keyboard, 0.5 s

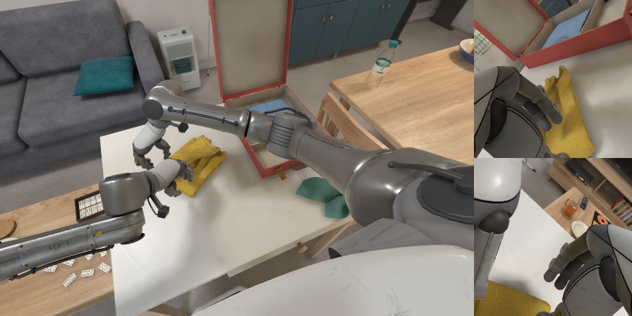R -255 612 438, 7 100 4, -83 8 -55, 36, tips 14 25 134, 25 77 135, 7 76 135, -11 77 131. L -164 616 353, 8 98 16, -43 18 -88, 35, tips 14 -25 134, 25 -77 136, 7 -77 135, -11 -77 131. Base. Head -24 53. Camera 682, 0 80 60, 100 0 0

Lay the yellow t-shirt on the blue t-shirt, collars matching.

R> a3 f16 s4 q5 x1 L> d1 f12 w1
